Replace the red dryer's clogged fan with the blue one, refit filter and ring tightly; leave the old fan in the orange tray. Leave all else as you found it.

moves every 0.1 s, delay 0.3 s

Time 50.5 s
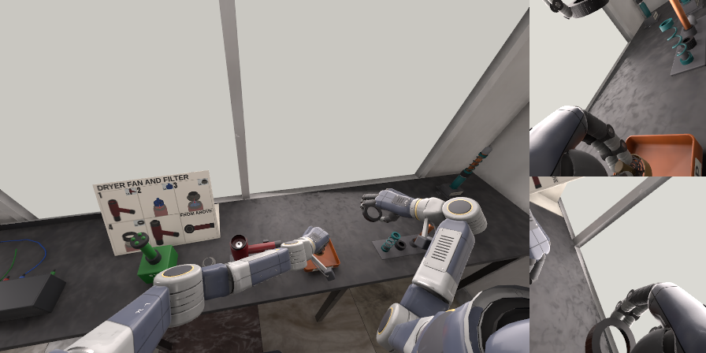C543 R587641353497594535425475562052t515515624i524582626m506582625r490543556l478542551e568629267 L547682343518596520434527430005t516464624i524444625m507443626r490457556l478459551e452614283

L499512499t500493498i499502499m499504498
Rt502525495m500487497 L499506498t500498500i500501500m500501500
Lt500501500i500499500m500499500
L499499499t500502500i500498500m500498500
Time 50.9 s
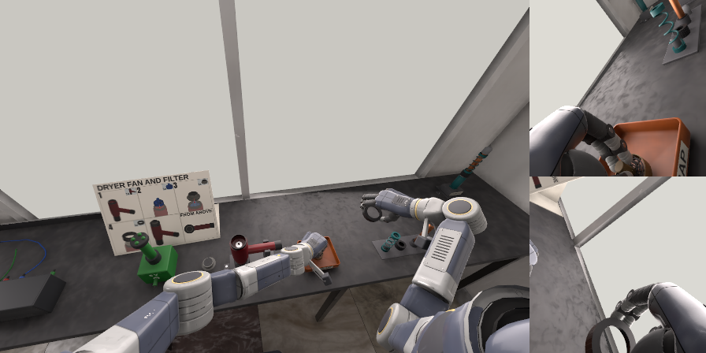C543 R587641353497594535425475562052t515515624i524582626m506582625r490543556l478542551e567629267 L547691343519596520434527430005t516464624i524444625m507443626r490457556l478459551e457616280

Lt500503500i500497500m500497500
Lt500504500i500496500m500496500
Lt500503500
Lm500498500r500501502l500501502
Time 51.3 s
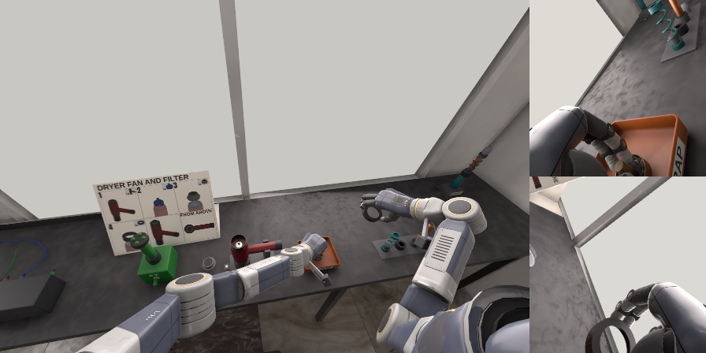C543 R587641354497594535425475562052t515515624i524582626m506582625r490543556l478542551e567629267 L547692343519596520434527430009t516465625i524442625m506441626r490457556l478459551e458616279

Lr500500503l500500503
Lr500501504l500501503
Lr500500502
Lt499500500m500500499r500502504l501502504
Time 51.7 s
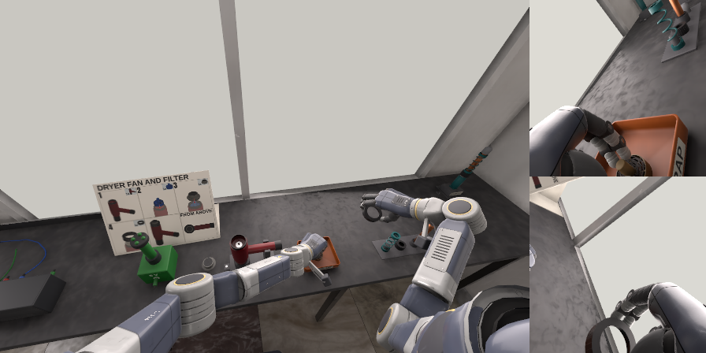C543 R587641354497594535425475562052t515515624i524582626m506582625r490543556l478542551e567629267 L547692343519596520434527430016t516469625i524438625m507438626r490458557l478459552e458616279

Lr500502504
L499497499l501501503
L499488499i499500500r500500502
L499476499r500500502l500500502
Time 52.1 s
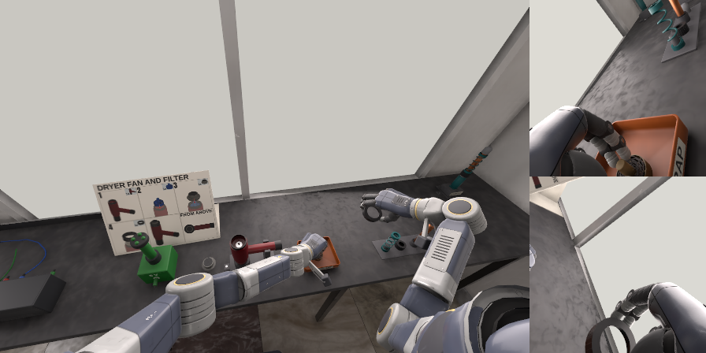C543 R587641354497594535425475562052t515515624i524582626m506582625r490543556l478542551e567629267 L547692343519596520434527430016t515469625i524438625m506438625r490459562l478461556e458616279

L500464499e482492513
Rt503525495 L499455498r500500501e480489515
L499449498e481487515
L498447498e484487515
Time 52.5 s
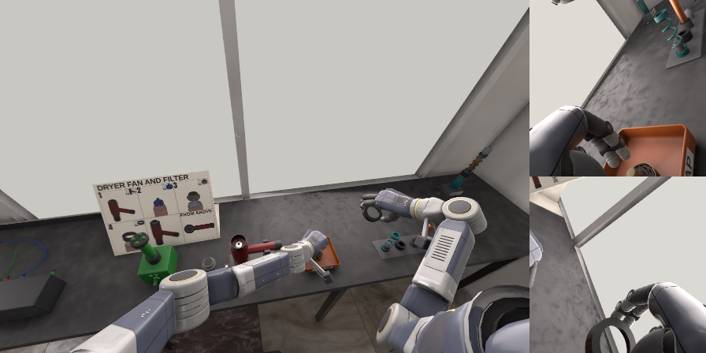C543 R587641354497594535425475562052t515515624i524582626m506582625r490543556l478542551e567629267 L547685343519596520434527430016t515469625i523438625m506438625r490460565l478461559e455615281

L495447497e484487514
L492451496e484489510
L494469497e493500500
Le503512489
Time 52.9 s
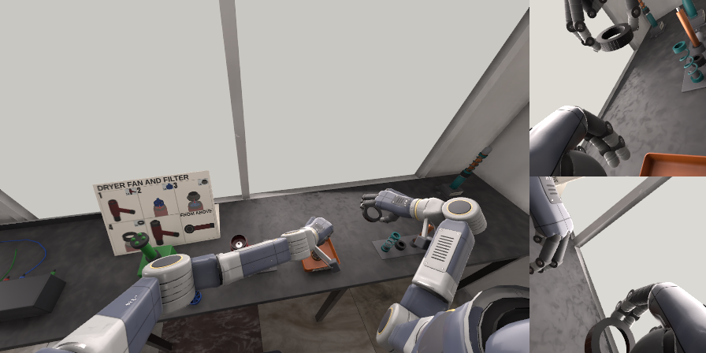C543 R587641353497594535425475562052t516515624i524582626m506581625r490543556l478542551e567629267 L546663343519596520434528430016t515469625i523438625m506438625r490460566l478461560e446611287

Rt501526494i499487498 L500499498e508517484
Le509516483
Le509515482
Le510514483
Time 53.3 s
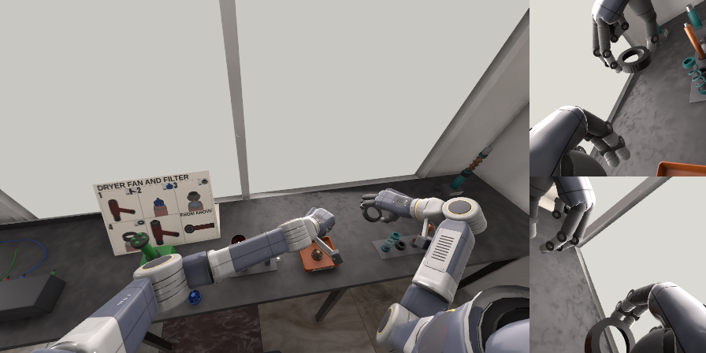C543 R587641353497594535425475562052t516515624i524582626m506581625r490543556l478542551e568629267 L545652342519596520434527430016t515469625i523438625m506438625r490460566l478461560e443611287

Le511513483
Le511511484
Rt500525495 Le511509484
L496496498t500505500i500495500m500495500e509509485
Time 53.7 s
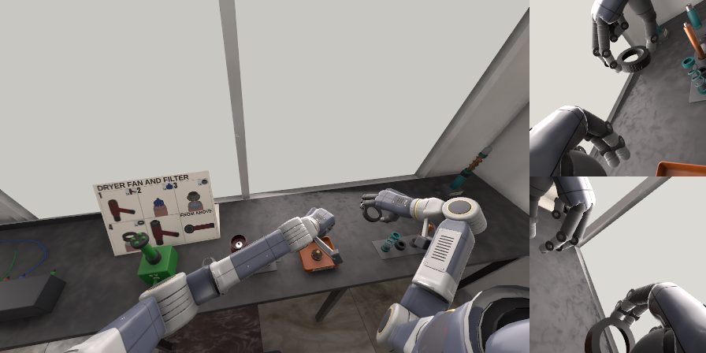C543 R587641354497594535425475562052t516515624i524582625m506581625r490543556l478542551e567629267 L544652342519596520434527430016t515469625i523438625m506438625r490460566l478461560e447618279

L484482494500498500500t500509500i500491500m500491500e498510486
Rt501524496i498488499m500488498 L470469489501495500500e488510485
L459471485501492500500
L453481482500490500500
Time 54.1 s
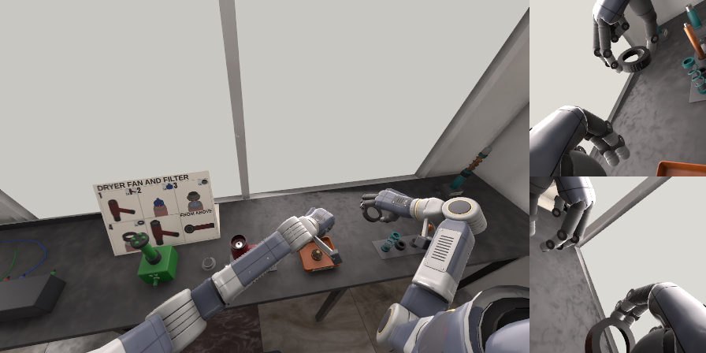C543 R587641354497594535425475562052t516515624i524581625m506581625r490543556l478542551e567629267 L543651342518596520434527430021t515471625i523435625m507435625r490460566l478461560e451623272

L451491481499489500500
R498499498t501525495 L450496481499490500500
R490497496501498500500t502526494i498487498m500487497 L450499481500490500500
R481494492500496500500 L449500481500491501500
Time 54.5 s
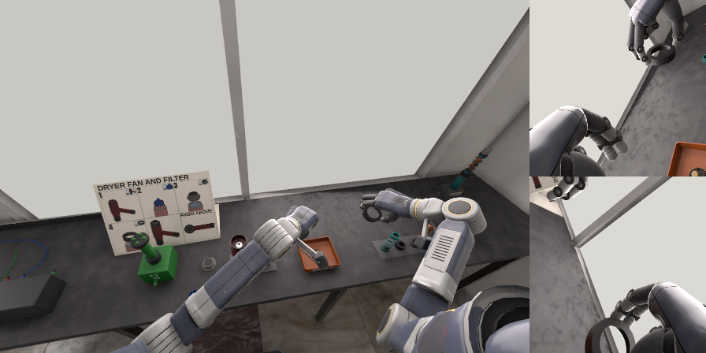C543 R587641354497594535425475562052t516515625i524582625m506581625r490543556l478542551e568629267 L526641335516596523444528422033t515477624i523429625m507429625r490460566l478461560e445629262

R473492489500494500500t502528494i498486499m500486497 L449500480500491501500
R469491488500493500500t502529493i498485498 L449500480500491500500
R468491488500493501500 L450500481500490500500
R469491488500493501500t501528494m501486497 L450499481499490500500
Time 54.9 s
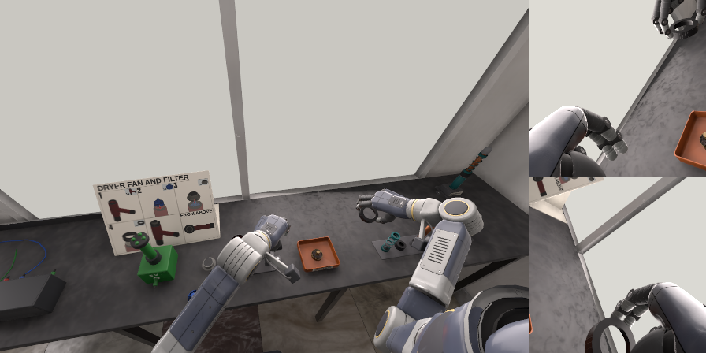C543 R582640352496593535423475559052t516515624i524582625m506581625r490543556l478542551e566630266 L504640328513596525455528415034t515477625i523429625m507429625r490460566l478461560e439634243

R469491488500493501500t501527494i498486498 L450499481499491500500
R468491488500492500500 L450500482500491500500
R468491488499493500500t501525495i499487499m501487497 L450500482500491501500
R468491488499493501500t501524495i499488499m501488497 L450500481500491501500
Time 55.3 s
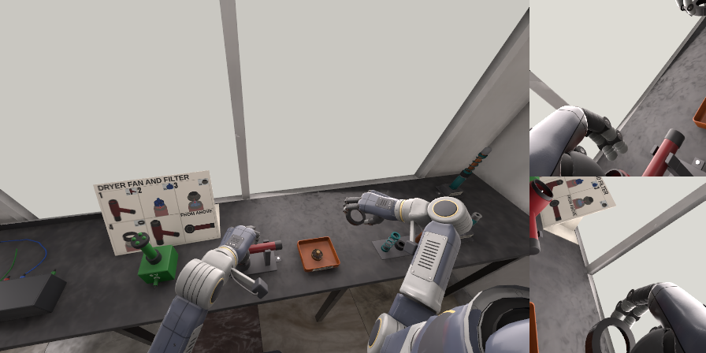C543 R568636347492593535418474550051t516515624i524582625m506581625r490543556l478542551e562632264 L482640320510596526468528409034t515477625i523429625m507429625r490460566l478461560e440634222

R468491487500493501500t501523496 L450501481500490500500
R469491487500493501500 L450504482500490500500
R469491488500493501500t501522496 L452511482500490500500
R468491488500492501500t501523496m500489498 L457521484500490500500
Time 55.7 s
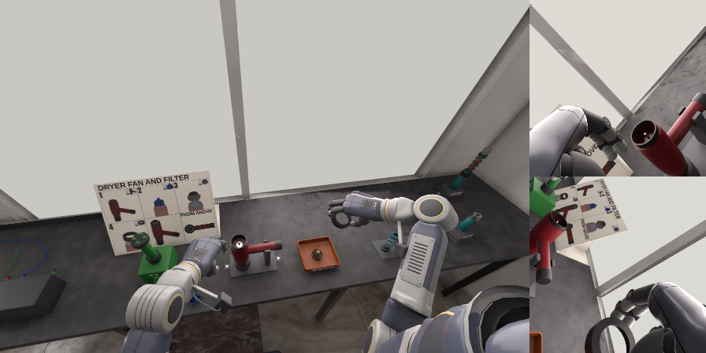C543 R555633342488594533413474541052t516515624i524582625m506582625r490543556l478542551e559633261 L460641312506596527480528406034t515477625i523429625m507429625r490460566l478461560e446630205

R468491488500492501500t501525495m500488498 L467534487500493500500
R470491489500493501500t501527494i498487498m500487497 L477544491
R476493490500495500500t502528494 L487550495
R483495492500496500500i498486498m500486497 L495551498500500501500e497499498
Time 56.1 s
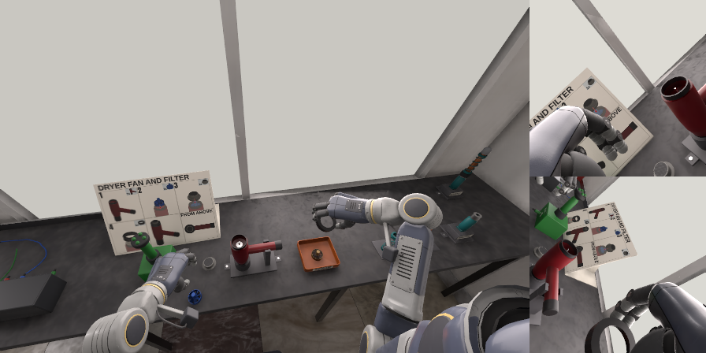C543 R541629337483593531409473531052t516514625i524581625m506581625r490543556l478542551e556634260 L441647306502596528494528404034t515478625i523429625m507429625r490460566l478461560e452624194

R491497496t502529493 L499549499
L500544499
R500499499500500501500t502528494 L501534498
L500523498
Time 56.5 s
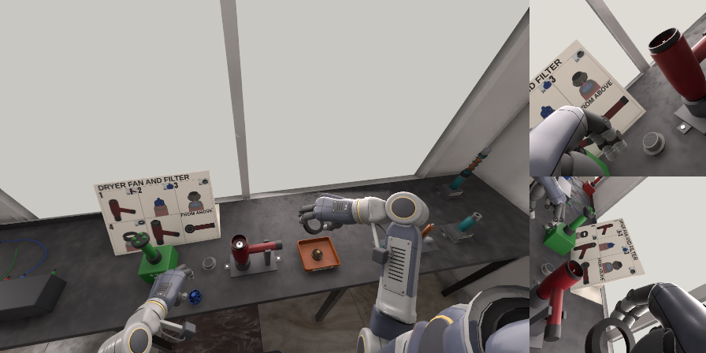C543 R531626333481593530407473524052t515515624i524581625m506581625r490543556l478542551e555634259 L436669304502596528495528404034t515478625i523429625m507429625r490460566l478461560e451621190

Rt502527494m500487497 L500511499
Rt502525495i498487499
Rt502524495i498488499m500488498
hold
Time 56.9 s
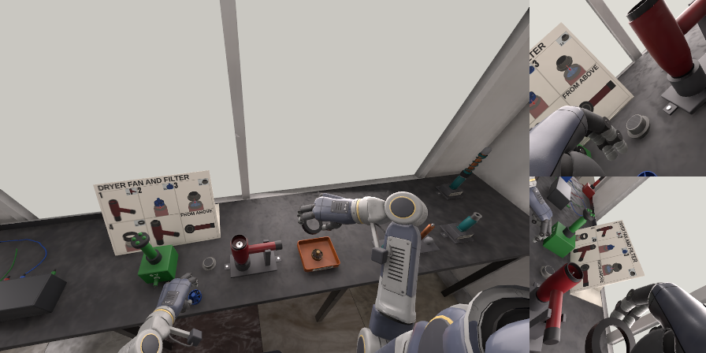C543 R531626333480593530407472524051t515515624i524581625m506581625r490543556l478542551e555634259 L436683304501596528495528404034t515478625i523429625m507429625r490460566l478461560e448622191

Rt502523496
L500500499
Rt502524495 L501500499
hold
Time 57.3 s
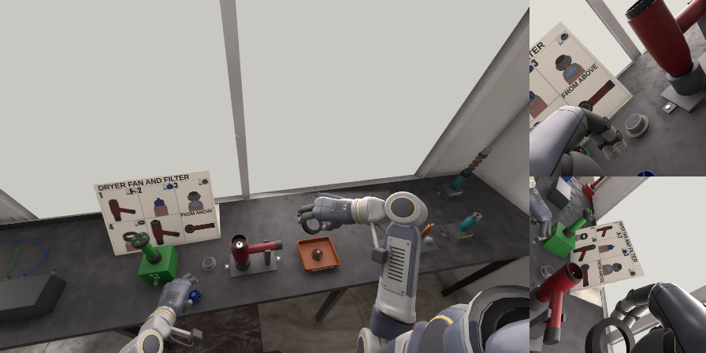C543 R531626333480593530407472524052t516515624i524582625m506582626r490543556l478542551e554634259 L436683304501596528495528404034t515478625i523429625m507429625r490460566l478461560e447622191

Rt501525494
Rt501527494i498486498m501486497
Rt501528494i498485498
Lt500498500i500501500
Rt501527494i498486498 L499504500t500493500i500505500m500504500
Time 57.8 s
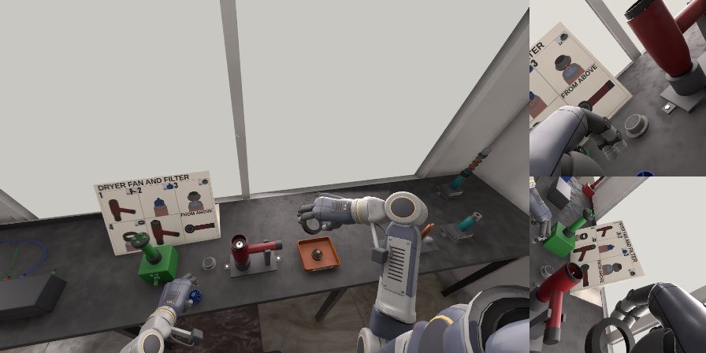C543 R531626333480593530407472524052t516515624i524582626m506582626r490543556l478542551e554634259 L436683304501596528495528404034t515478625i523429625m507429625r490460566l478461560e447622191

Rt501526495m500487497 L496511502500499500500
Rt501525495i498487499 L495516503i500505500m500504500
R500500499t501524495m500488497 L496519502500499500500m500504500
Ri498488499 L498518501t500496499m500501500l501500499
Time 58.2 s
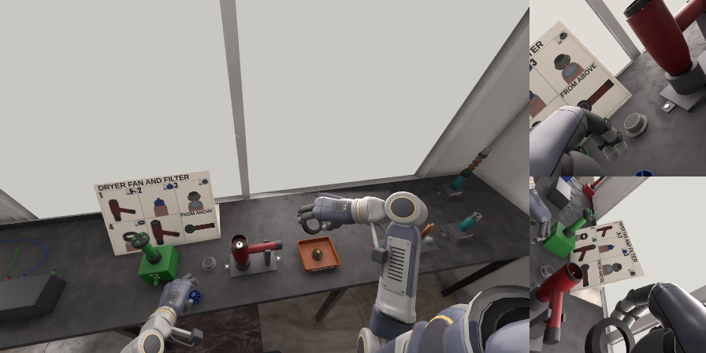C543 R531626333480593530407472524052t516515624i524581625m506581626r490543556l478542551e554634259 L436684304501596528495528404027t515473625i523432625m506431625r490460566l478461560e447623192

L499514500t500499500m500502500l501500500
L500508499t500497499i500502499l500500499
L500503499t500501500i500501500l500499500
hold
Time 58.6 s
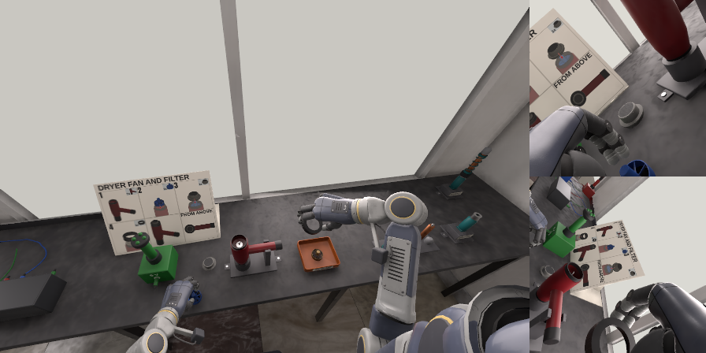C543 R531626333480593530407472524052t516515624i524582626m506581625r490543556l478542551e555634259 L435692305501596528496528404019t515469624i523436625m506434625r490460566l479461559e444625194

hold
Lt500497500i500505500m500504500
hold
Li500505500m500505500
Lt500497500i500505500m500505500
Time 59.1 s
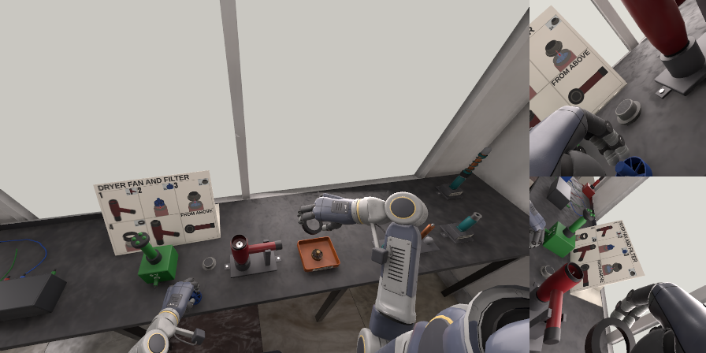C543 R531626333480593530407472524052t516515624i524582626m506581625r490543556l478542551e554634259 L434693305501596528496528404018t515469624i523437625m506436625r490460566l479460559e443625195

Li500505500m500505500
Lt500502500m500505500
Lt500498499i500502499m500501499
Lt501492498i499503499m500501499r500499498l500500498
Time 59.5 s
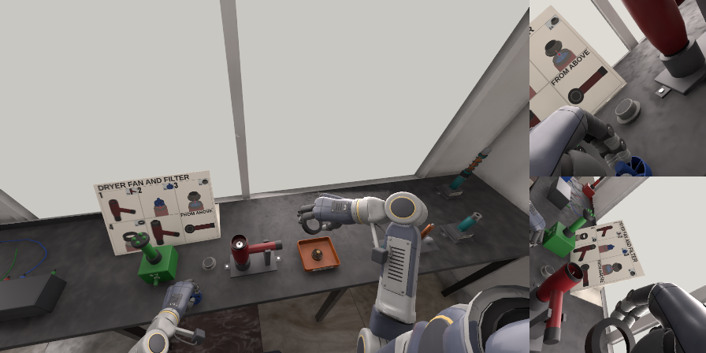C543 R531626333480593530407472524052t516515624i524582626m506581625r490543556l478542551e554634259 L435693305501596528496528404009t515466624i524442626m506441625r490460566l479460559e443625195

Lt501490497i499503498m500501498r500500497
Lt501491498m499503499r500500497l501500497
Li499505498r500500497
Lm500504499r500500497l501499498
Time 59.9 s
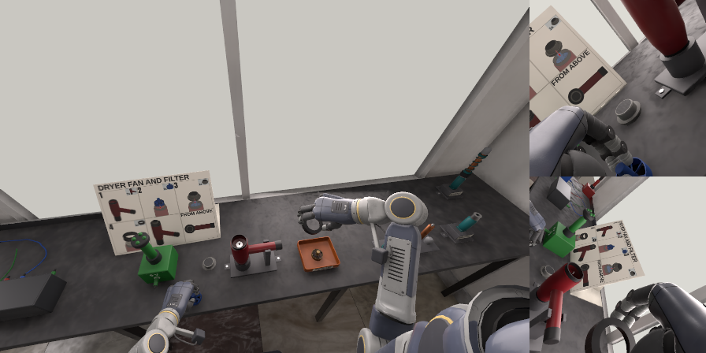C543 R531626333480593530407472524052t516515624i524582626m506581625r490543556l478542551e554634259 L434693305501596528496528404007t515466624i524445626m507443625r490460565l479460559e443625195

Lr500500497l500500498
hold
Lr500499497l500500498
L500493499
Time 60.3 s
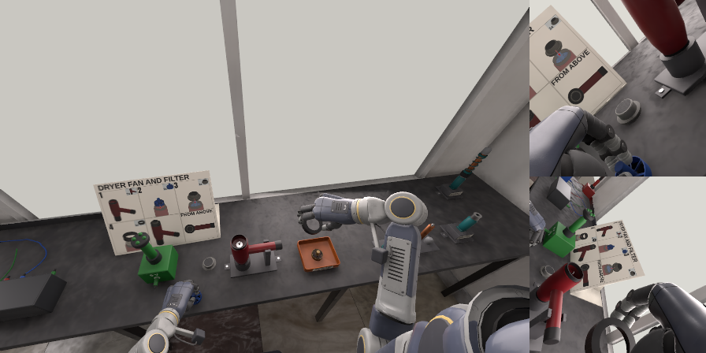C543 R531626333480593530407472524052t516515624i524582626m506581625r490543556l478542551e554634259 L434693305501596528496528404005t515464624i524444625m506443625r490460561l479460556e443625195

L500482499r500499498l500499498
L500468499
L500457499r500499498l500499498
L502450500
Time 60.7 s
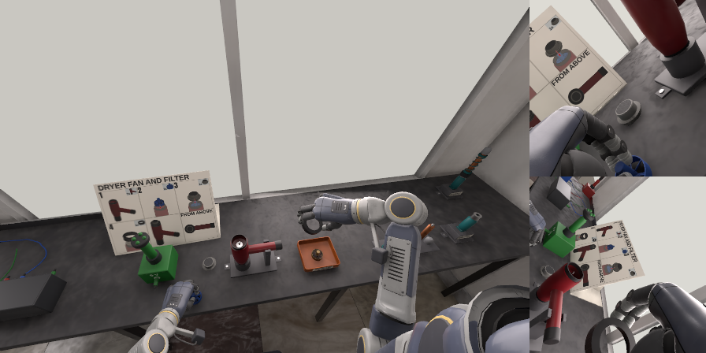C543 R531626333480593530407472524052t516515624i524582626m506581625r490543556l478542551e555634259 L435692305501596528496528404005t515465624i524444625m507444625r490459558l479460553e444625195

L504448502
L510450508500502500500i499504499r499499499
L518453514499505500500
L526460519498508500500
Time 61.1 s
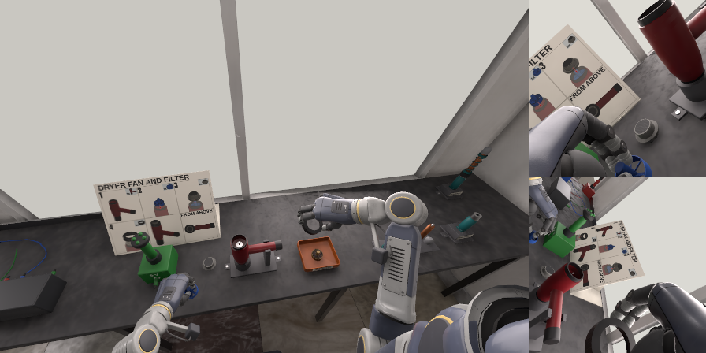C543 R531626333480593530407472524052t516515624i524582626m506581625r490543556l478542551e554634259 L435675305501596528496528404005t515465624i524445625m507444625r490458556l478459551e450623192

L532468524498511500500
L537475527498512500500
L539478529498512500500
L541480529498512500500
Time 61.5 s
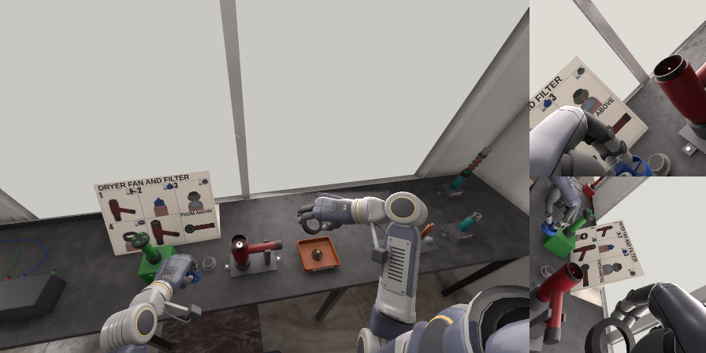C543 R531626333480593530407472524052t516515624i524582626m506581625r490543556l478542551e554634259 L442655311502596526490526404006t515465624i524444626m507444625r490458556l478459551e450626198

L541481529498512500500
L538484527498512501500
L534488525498511500500
L524498517499507500500
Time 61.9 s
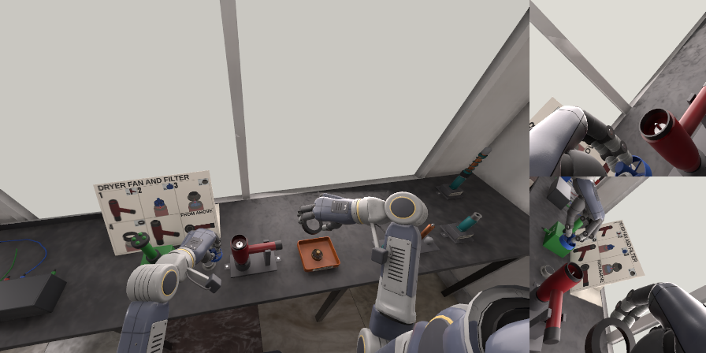C543 R531626333480593530407472524052t516515624i524582626m506581625r490543556l478542551e554634259 L459646324506597522473523407006t515465624i524444626m507444625r490457555l478459551e443634218

L510510506
L501513499
L499506498501500499500
L499501499
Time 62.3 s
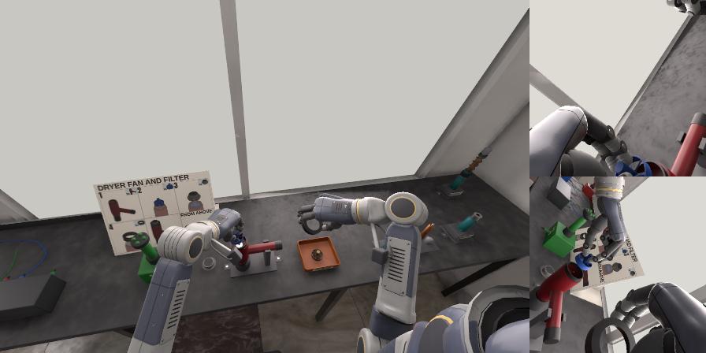C543 R531626333480593530407472524052t516515624i524582626m506581625r490543556l478542551e554634258 L473641334508598518459519411006t515465624i524444626m507444625r490457555l478459551e440635238

hold
hold
hold
hold
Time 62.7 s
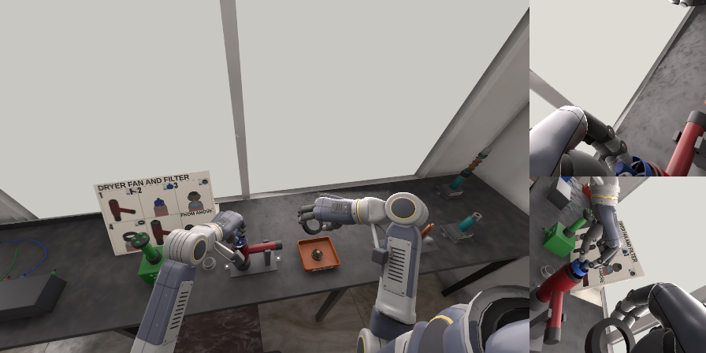C543 R531626333480593530407472524052t516515624i524582626m506581625r490543556l478542551e554634259 L474645335509598518459520411006t515465624i524444626m507444625r490457555l478459551e440635236

L499500499
L499502499
L500504500500500499500
L500505499
L499505499
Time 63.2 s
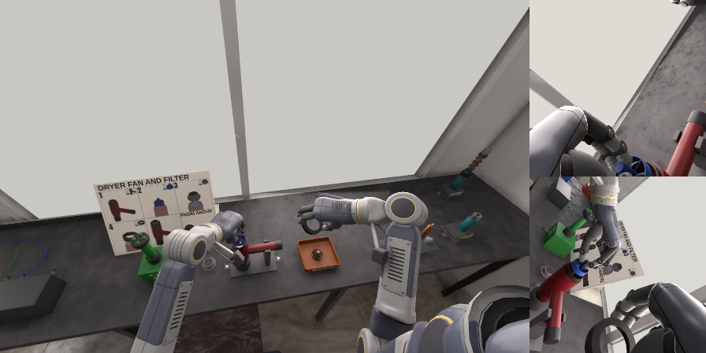C543 R531626333480593530407472524052t516515624i524582626m506581625r490543556l478542551e554634258 L474645335509598519459520411006t515465624i524444626m507444625r490457555l478459551e440635236

L499504499
L500504499
L500505499
L500505499
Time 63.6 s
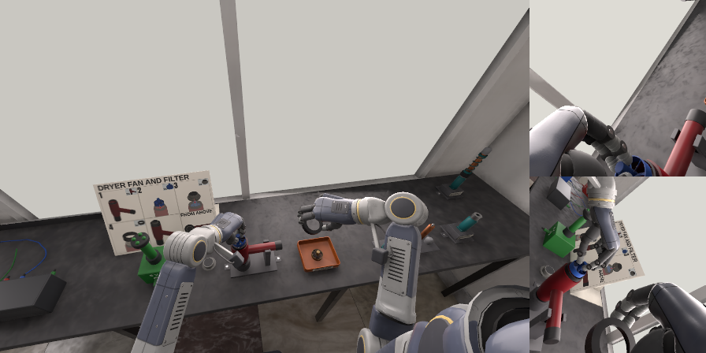C543 R531626333480593530407472524052t516515624i524582626m506581625r490543556l478542551e554634258 L474647335510598518459521411006t515465624i524444626m507444625r490457555l478459551e440635235

L500505499
L500504499
L499504498
L499504499
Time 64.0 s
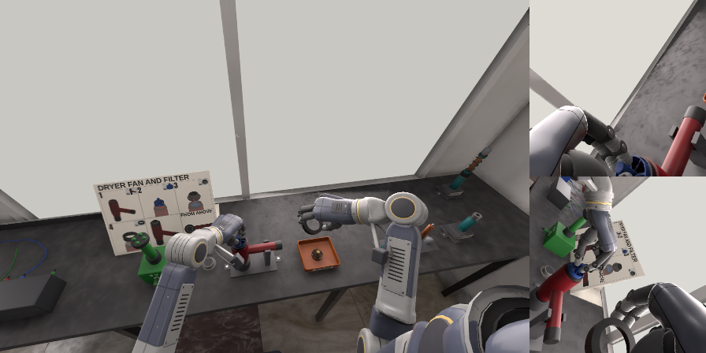C543 R531626333480593530407472524052t516515624i524582626m506581625r490543556l478542551e554634258 L474649335509598518459521411006t515465624i524444626m507444625r490457555l478459551e441635234

L500505499
L500505499
L500504498
L500502499
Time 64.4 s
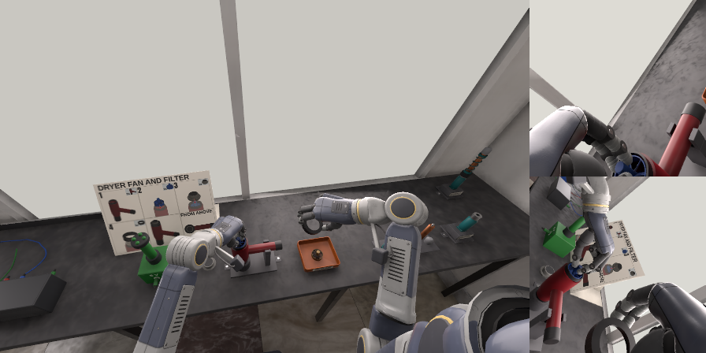C543 R531626333480593530407472524052t516515624i524582626m506581625r490543556l478542551e554634258 L474651335509598518459521411006t515465624i524444626m507444625r490457555l478459551e441635233

hold
hold
hold
Lt500496499i500502499m500501499
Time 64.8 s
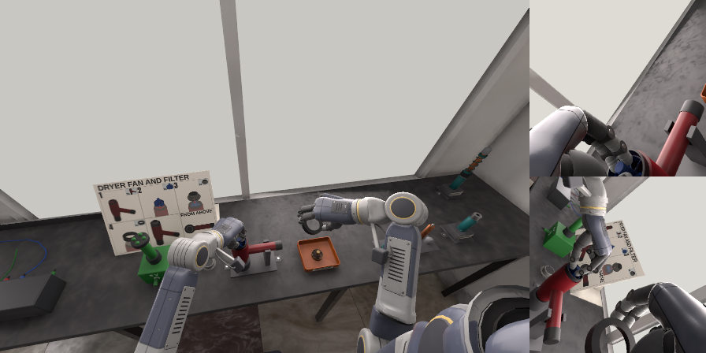C543 R531626333480593530407472524052t516515624i524582626m506581625r490543556l478542551e554634258 L474653335509598518459521411005t515465624i524444626m507444625r490457555l478459551e441635232

Lt500501500i500499500m500499500
Lt500502500i500498500m500498500
Lt500503500i500497500m500497500
Lt500504500i500496500m500496500
Lt500503500i500496500m500496500r500500501
Lt500501500i500496500r500502502l500501501
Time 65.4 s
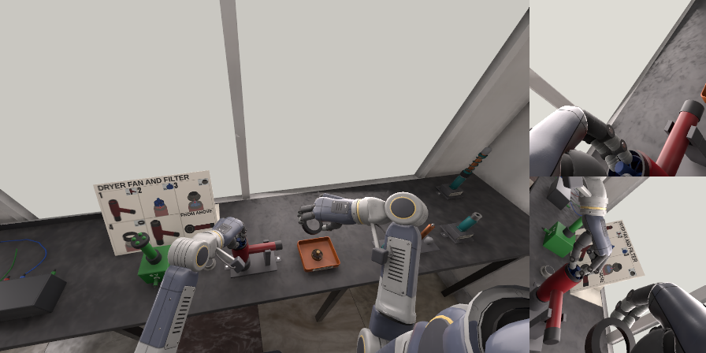C543 R531626333480593530407472524052t516515624i524582626m506581625r490543556l478542551e554634259 L474653335509598518459521411009t515466624i524443626m507442625r490457555l478459551e441635232

hold
L499493498r500500502l500500501
L499482498t500501500i500499500m500499500r500500502l501500502
L491476499501501503500t500510500i500491500m500491500l501500503
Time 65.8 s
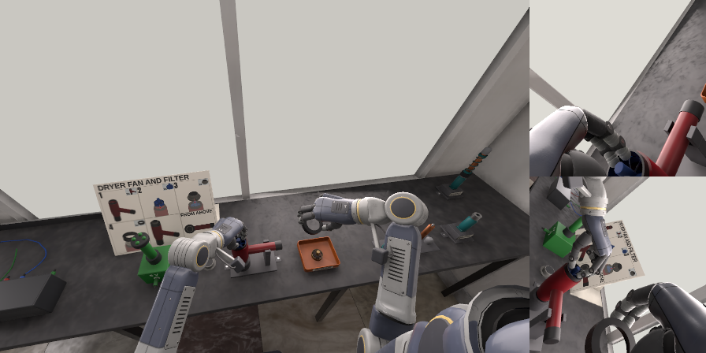C543 R531626333480593530407472524052t516515624i524582626m506581625r490543556l478542551e554634258 L474653335509598518459521411016t515468624i524438626m507438625r490459557l478459551e441635232

L478476500500503506500t500517500i500484500m500483500r500500502
L464484500499505510500r500500502l501502503
L454494500499507513500r500500502l501502503
L451506499500508515500r500500502l501501503
